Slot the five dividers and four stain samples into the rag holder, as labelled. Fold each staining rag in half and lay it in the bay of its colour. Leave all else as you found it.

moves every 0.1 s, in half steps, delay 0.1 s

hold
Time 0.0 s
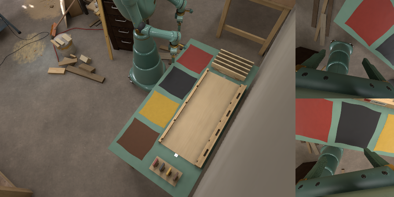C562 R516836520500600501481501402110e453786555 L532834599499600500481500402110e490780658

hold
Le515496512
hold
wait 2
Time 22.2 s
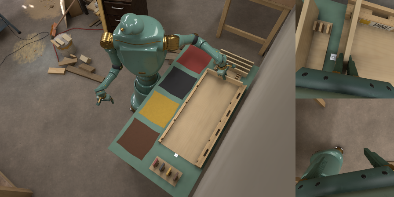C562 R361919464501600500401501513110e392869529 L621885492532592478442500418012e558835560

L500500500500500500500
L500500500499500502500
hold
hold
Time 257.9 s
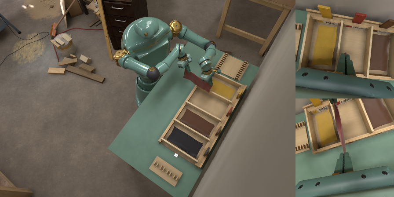C562 R543846487537587469436500423002e476790449 L581847454531591474436500424002e586829530

B512490500
B510492499
B508494499
B506495500
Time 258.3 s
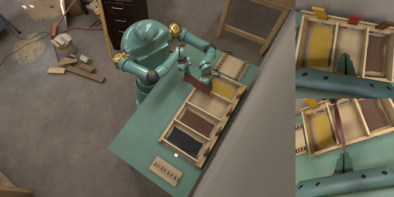C562 R542846481537587469436500423002e475790443 L580847448531591474435500424002e586829524

B504497500
B502498500
hold
hold
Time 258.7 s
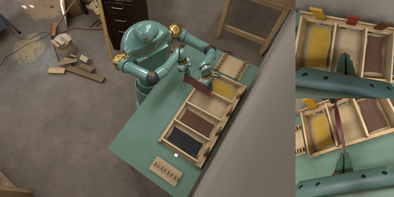C562 R542846479537587469436500423002e474790442 L579847447531591474435500424002e585829522

hold
hold
R505500491 L506498494
R512500483503498499500 L517498489497500501500
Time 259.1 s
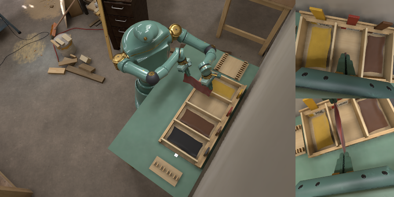C562 R543846479537587469436500423002e474791442 L580847447531591474435500424002e585829522

R520500473503494497500 L526500481495500502500
R526500467503494497500 L534500476495500502500
R533500461504494495500 L542500470495498502500
R537500460506492494500 L545500469494498504500
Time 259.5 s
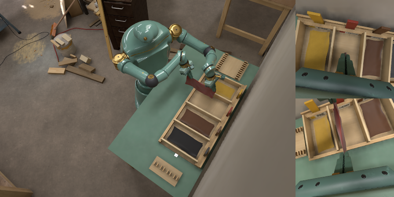C562 R548846472540587473439503421002e472795438 L587847442529591471436496423002e583831520

R538500463506490494500 L545500469492500504500e486514485
R537502466506490496500 L543500473492500504500
R536502470504492495500 L542502476492498504500
R536502475505492493500 L540500476492498504500
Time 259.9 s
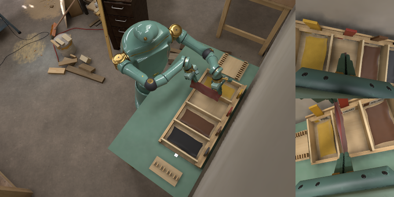C562 R557847464544587480444509417002e471802436 L597848435525591468437490423002e581832517

R535502478506492494500 L538502477492500504500
R534506480506492494500 L536502481493500502500
R539508486506492494500 L540508488493500502500
R542514495504494495500 L541514497
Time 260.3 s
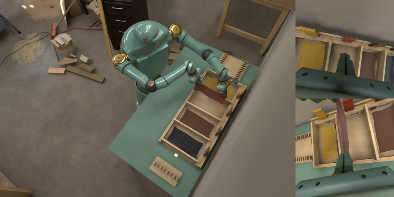C562 R565848459549586486450515415002e472807437 L605849431523590464437485424002e580831515

R540524507504496495500 L540522507
R532530517 L533528516498500499500
R519534517503498497500 L520534515
R510534514 L511534512
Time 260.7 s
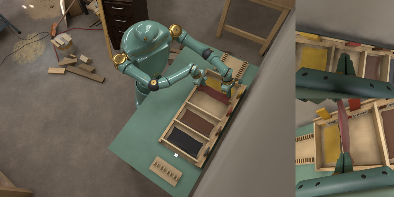C562 R572854461551586489452518414002e476812442 L612856433523590463437484424002e581834518

R505530510 L504528508
R502520507 L501520504
R501510504 L499510502
L499502502
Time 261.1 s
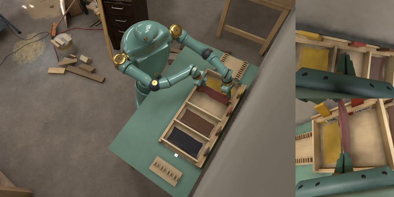C562 R573859463551585490452519414002e476815443 L613861434523590463437484424002e581836520

hold
hold
hold
hold
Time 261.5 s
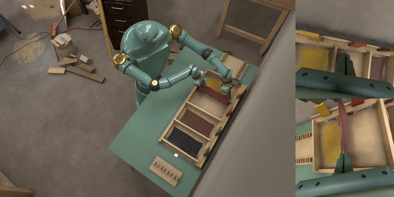C562 R573860463551585490452519414002e476815443 L613861434523590463437484424002e581836520

R498498499
hold
hold
hold
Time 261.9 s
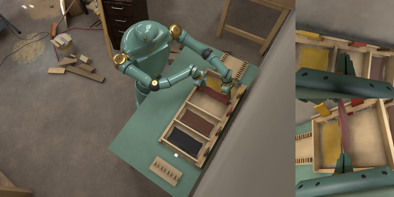C562 R573859463551585490452519414002e476815443 L613861434523590463437484424002e581836520

hold
hold
hold
hold
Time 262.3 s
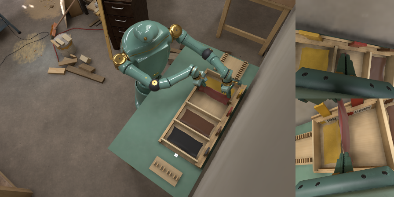C562 R573859463551585490452519414002e476815443 L613861434523590463437484424002e581836520

hold
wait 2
R497504501 L498504499
R498508499 L498510499
R497514497 L497514497
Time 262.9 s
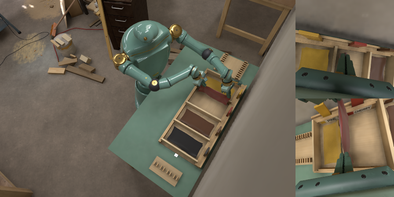C562 R572860463551585490452519414002e476815443 L613861434523590463437484424002e581837520

R493518495 L496518494
R489520490497500501500 L491520490
R487520483497502503500 L486518485
R485518482497502503500 L486516480
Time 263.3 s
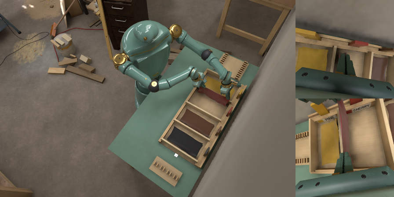C562 R571864461550586489452517414002e475818442 L612866433523590463437484424002e579838519

R483516481497502503500 L484516478
R484516480497502503500 L484516480501498498500
R484518480497502503500 L484516480
R484520480495502502500 L484518480
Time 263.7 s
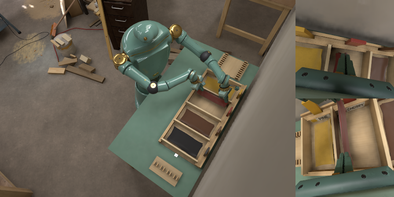C562 R568868456548586486450514415002e472819440 L608869428524590463438485423002e577839515

R484518480495504502500 L486518480
R485518482 L485518482
R485518482497502503500 L485516482500500500500
R486520480495502502500 L485518482
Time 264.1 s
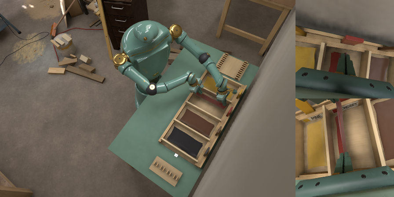C562 R565872452547587483448511415002e470821438 L605874424524590464438485423002e574839512

R486520480495502502500 L486518480
R485520482497504503500 L486520480501500498500
R484520484497504503500 L485520482
R485520482497502503500 L487520483
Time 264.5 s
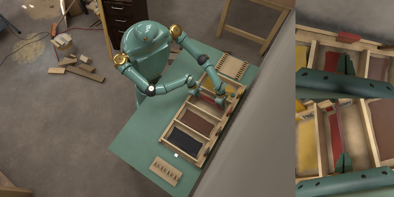C562 R562877448544587479446507416002e468823436 L602878419524590464438486423002e571840508

R487520483497502503500 L489520483
R488522485497502503500 L488520485500500500500
R488524487495502502500 L486522485
R488524485495502502500 L488522485
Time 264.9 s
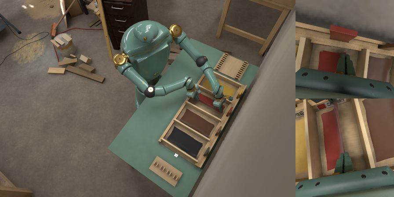C562 R559882444542588476444504417002e467825436 L600883416524590465438486423002e568840504

R488522485497502503500 L488522485
R488520485497502501500 L490520486501498498500
R489518488497502501500 L489518488
R492512493 L492512493500500500500
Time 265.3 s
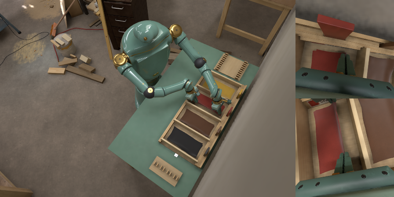C562 R557887441540587473443501418002e466827435 L598888412525590465438487422002e564839501

R495508496 L495508496
R498504499 L499504497
hold
hold
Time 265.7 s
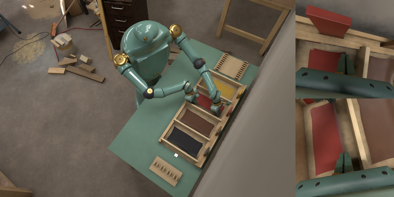C562 R556889440540587473443501418002e465828435 L597890411525590465438487422002e564839500

hold
R499498502500500500510 L499500502500500500510
hold
hold
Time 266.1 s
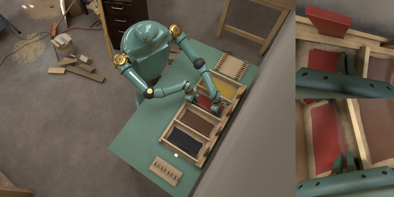C562 R556889440540588473443501418012e465828435 L597890411525590465438487423012e564839500

L500498500
R498498499498500499512 L500498500500500500512
hold
R500500500
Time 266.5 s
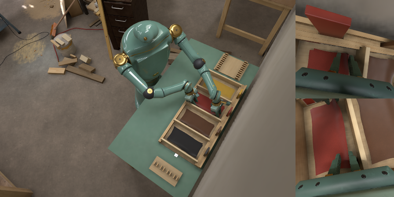C562 R556889440540587472443500418024e465828435 L597890411525590465438487423024e564839500

hold
hold
hold
R497490503 L497490501
R497480503 L497480503
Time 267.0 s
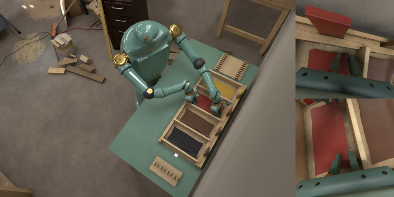C562 R556889440540587472443500418024e465828435 L597890411525590465438487423024e564839500

R495468502 L496468505
R494460506502500501506e500472489 L494460506500500500506
R492452510 L490450509
R491446514499500502505 L489444513500500500506
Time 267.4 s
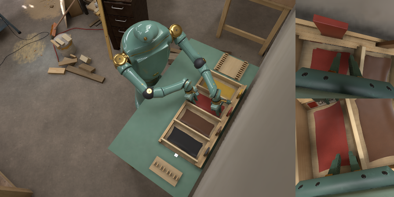C562 R555881441540587473443501418030e464823433 L596883412525590465438487423030e566839502

R490444518 L489444519
R487450519500500500515 L488450521503498499514
R482456515 L489456526
R475460510500502500514 L488460530505498498515
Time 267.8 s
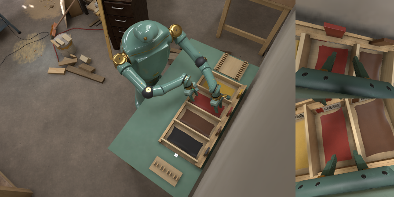C562 R553870444540587472443500418050e463817430 L593871416526590466438488422051e568839505

R469464510 L486464535506498496500
R463466508500500500515 L484464539506496496514e513502517
R458468506 L484468545507496498500
R450470504499500502515 L482470551507496498515
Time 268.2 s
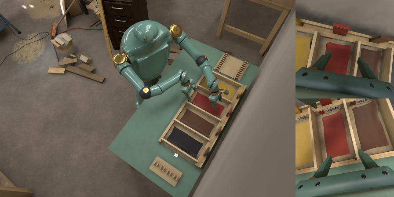C562 R546863446540587472442500418079e459812426 L590863424529591469440492421080e571840508

R444476502 L483474555508496496500
R441478501502500501511 L480476557506498496510
R440482496 L481482555505498498500
R444488497499500502505 L485486550505498498505e526492528
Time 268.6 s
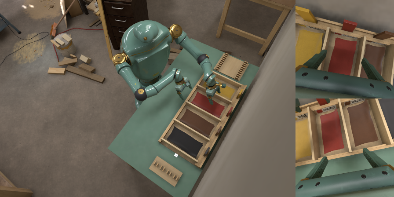C562 R534857446540587472442501418105e449807420 L587858436532591473441497419105e574843514

R456494498499500502500 L489492538504498499500e529482527
R469496498 L492496529504498499500e523482521
R484498499 L494498517
hold
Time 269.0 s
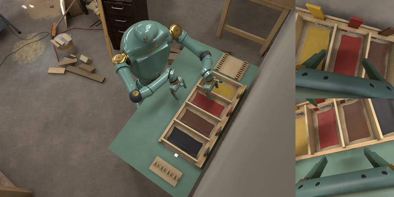C562 R525856445540587472443500418110e444806418 L585856443534591476442500418110e578840519

hold
hold
hold
B494497500
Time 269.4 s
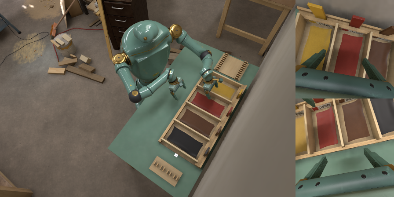C562 R525856445540587472443500418110e444806418 L584856443534591476442500418110e578840519

B483493500
L494496504500500500500 B472489500
B461485500
L497496503 B453481501
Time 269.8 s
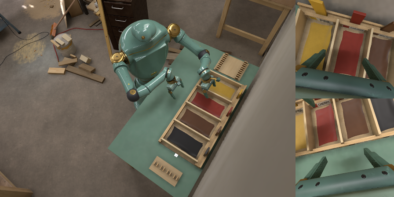C562 R520856449539588472443500418110e438806422 L579857447533591477442500418110e573840523

B446478501
B442477500
B441477500
B442476501
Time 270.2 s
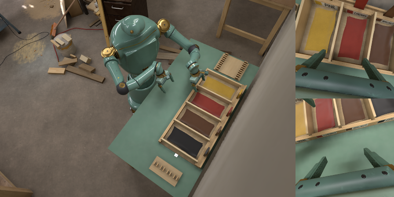C562 R497856466540587472443500418110e414806441 L556856464533591476442500418110e548840542

B446478501
B453481500
B462485500
B472489501
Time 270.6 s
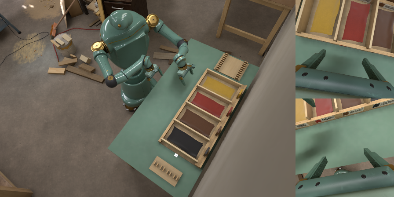C562 R478856480540587472443500418110e396806454 L537856479534591476442500418110e530840555

B484494500
hold
hold
hold
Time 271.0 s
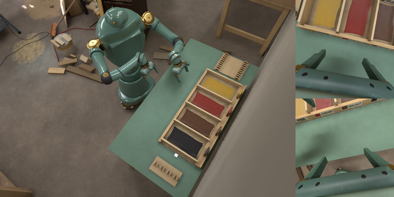C562 R473856484540587472443500418110e393806456 L532856483534591476442500418110e527840558

hold
hold
hold
hold
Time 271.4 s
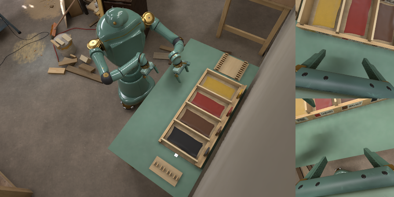C562 R473856484540587472443500418110e393806456 L533856482533591477442500418110e527840558

hold
hold
hold
hold
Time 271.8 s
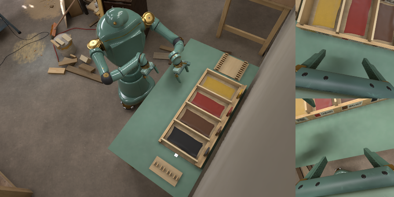C562 R474856484540587472443500418110e393806456 L533856482533591477442500418110e527840558

hold
hold
hold
hold
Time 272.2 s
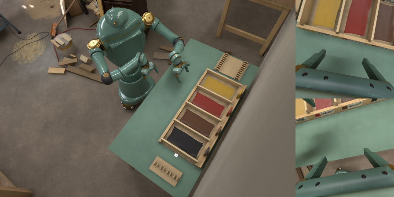C562 R474856484540587472443500418110e393806456 L533856482533591477442500418110e527840558

done
